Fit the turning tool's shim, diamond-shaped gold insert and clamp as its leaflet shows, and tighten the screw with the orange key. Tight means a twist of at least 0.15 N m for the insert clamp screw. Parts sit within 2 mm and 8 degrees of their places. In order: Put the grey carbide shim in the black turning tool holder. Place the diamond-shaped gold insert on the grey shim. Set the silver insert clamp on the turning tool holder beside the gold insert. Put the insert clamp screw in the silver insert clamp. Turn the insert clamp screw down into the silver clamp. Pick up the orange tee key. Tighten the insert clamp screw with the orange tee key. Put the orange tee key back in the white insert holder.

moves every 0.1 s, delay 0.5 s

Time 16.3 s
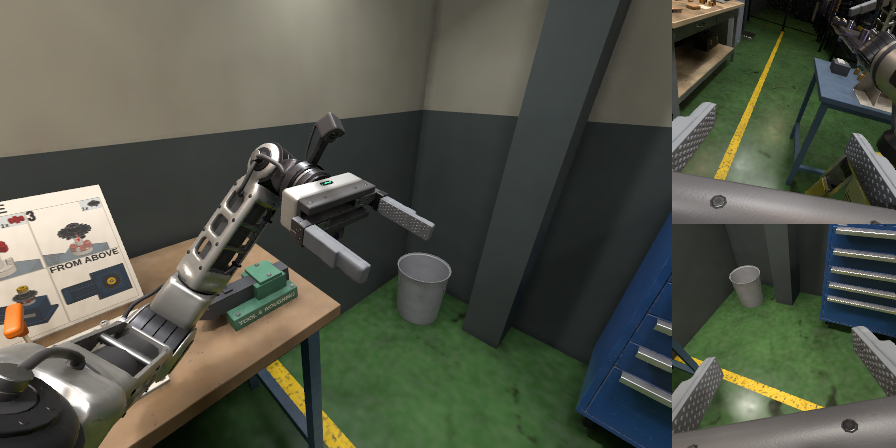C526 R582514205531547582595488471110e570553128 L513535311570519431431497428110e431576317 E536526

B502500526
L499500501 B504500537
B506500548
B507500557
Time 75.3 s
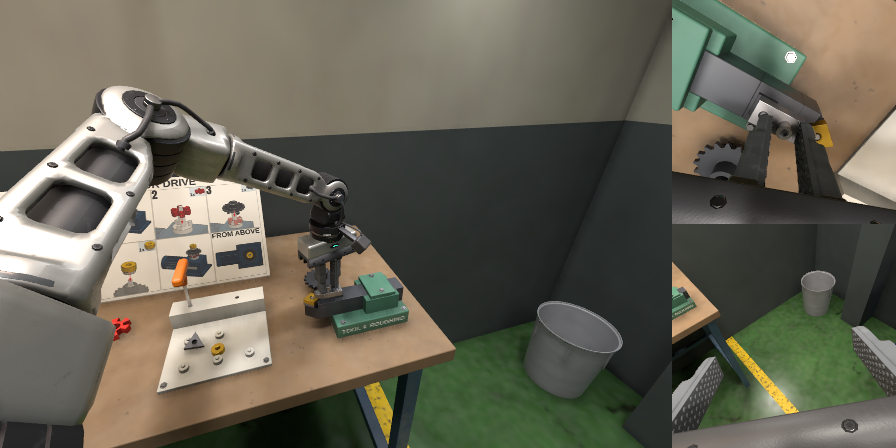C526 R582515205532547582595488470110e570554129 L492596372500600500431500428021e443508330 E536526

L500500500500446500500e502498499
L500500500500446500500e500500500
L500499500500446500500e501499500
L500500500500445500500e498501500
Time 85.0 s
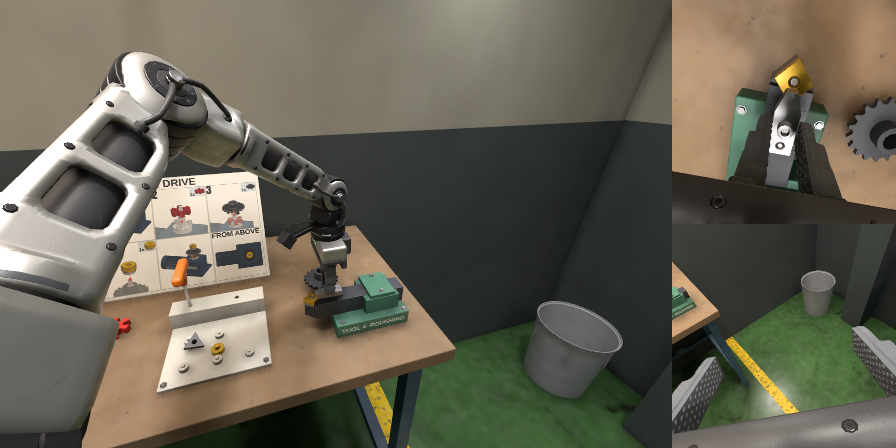C526 R582514205532547582595488470110e571554129 L492596372500600500472500596021e449503328 E536526

L500500499500503500500
L500500499500515500500
L500500499499529500500
L500500499499542500500e490510504
L500500499500551500500
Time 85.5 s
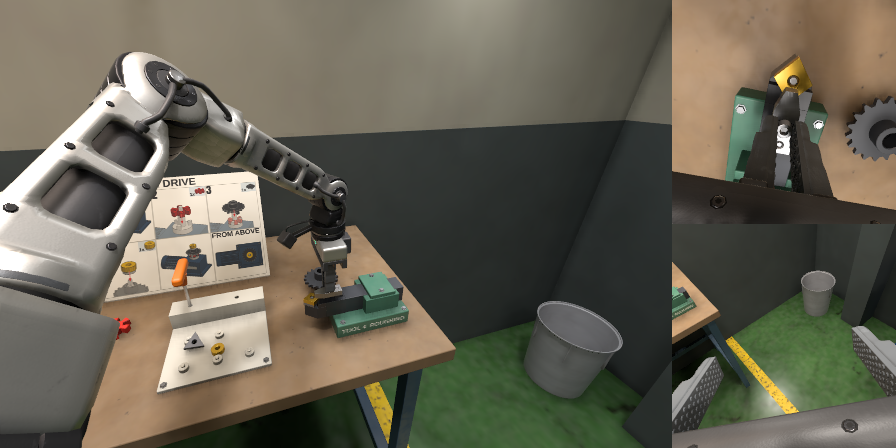C526 R582514205532547582595488470110e571554129 L492596372500600500472500596012e449503328 E536526

L500500500500553500500
L500500500500554500500
L500500500500554500500
L500500500500554500500e492510502
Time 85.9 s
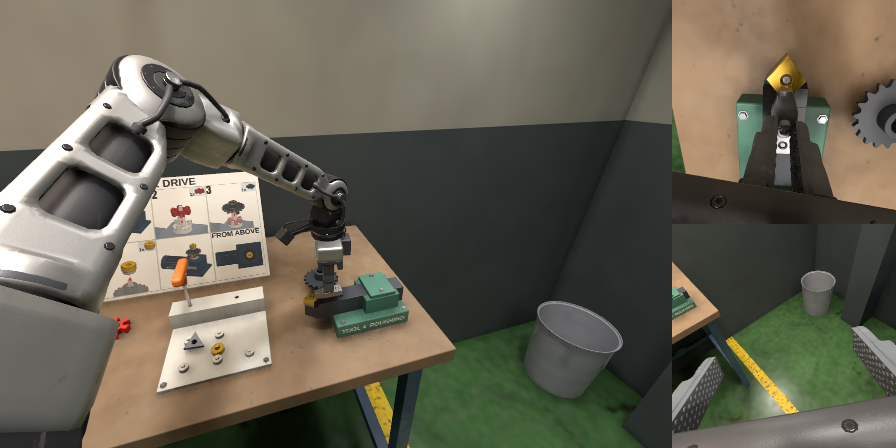C526 R582514205532547582595488470110e571554129 L492596372500600500494500600012e447504328 E536526

L500500500500554500500
L500500500500555500500
L500500500500555500500
L500500500500554500500
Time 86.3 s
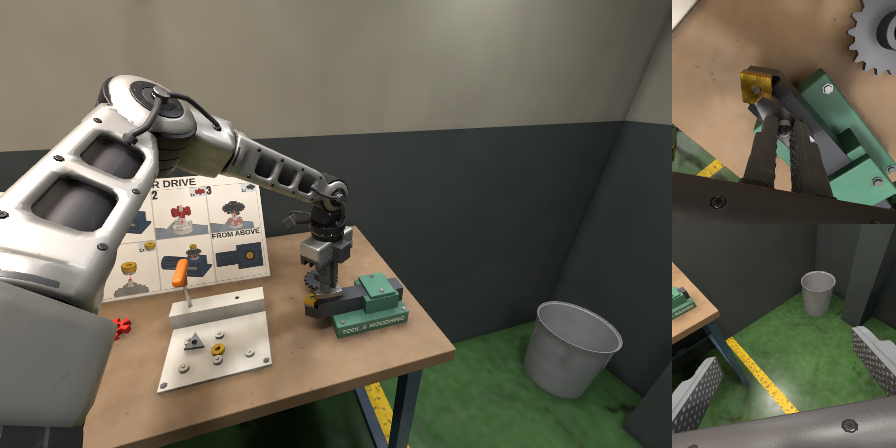C526 R582515205532547582595488470110e570554129 L492596372500600500575500566012e443508330 E536526

L500500500500554500500
L500500500500554500500
L501500500500554500500e500502501
L501500500500554500500e503497500
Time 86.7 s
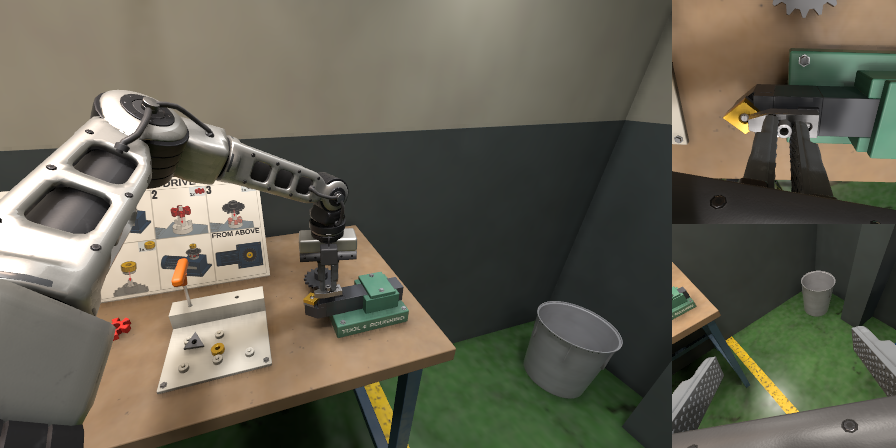C526 R582514205532547582595488470110e571554129 L492596372500600500599500488012e440512331 E536526

L501501500500555500500
L501501500500555500500e501499500
L501501500500554500500
L501501499500554500500
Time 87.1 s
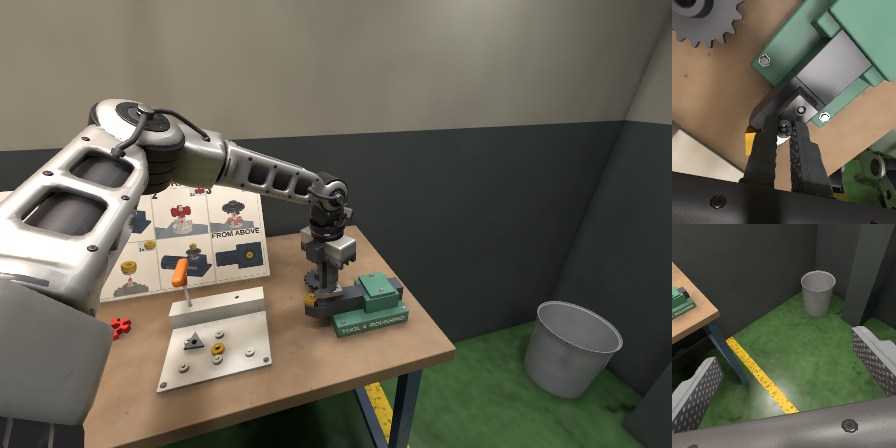C526 R582514205532547582595488470110e571554129 L492596372500600500559500419012e439513331 E536526

L501501499499554500500e500499499
L501501499499555500500
L501501499500555500500
L501501499499554500500e501499500
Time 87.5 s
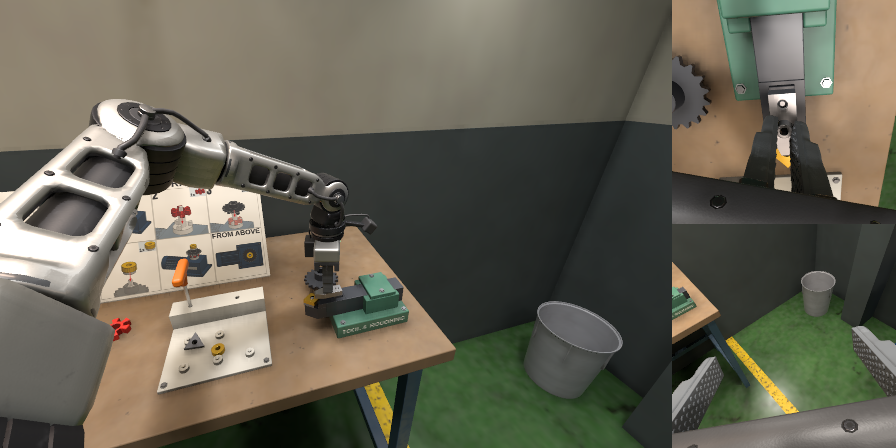C526 R582515205532547582595488470110e570554129 L492596372499600501479500402012e440513331 E536526

L501501499499554500500
L500501499500553500500
L500501499500546500500
L500501499499536500500
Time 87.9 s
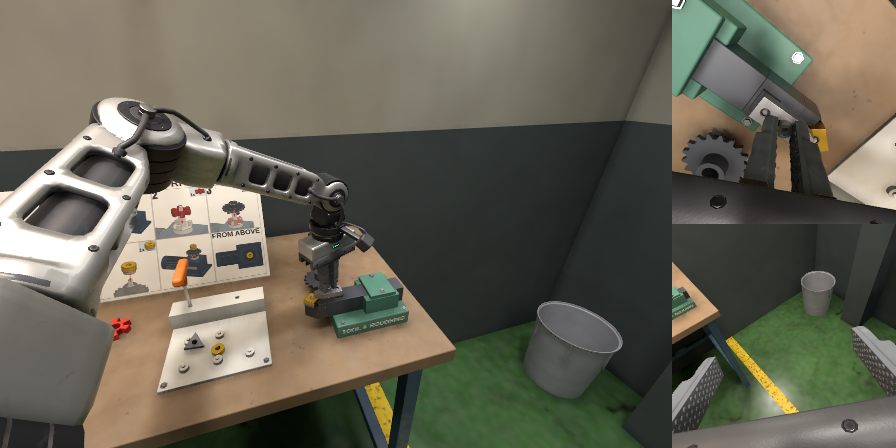C526 R582515205532547582595488470110e570554129 L492596372500600501413500450012e439513331 E536526

L500501499499521500500
hold
L500500499500501500500
hold
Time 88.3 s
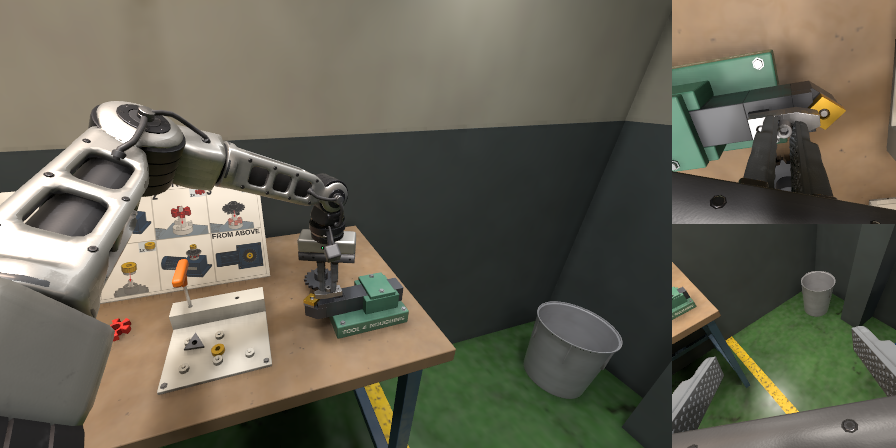C526 R582515205532547582595488470110e570554129 L492596372500600501404500528012e439514331 E536526

L500500499500499500514
L500500499500499500511
hold
hold
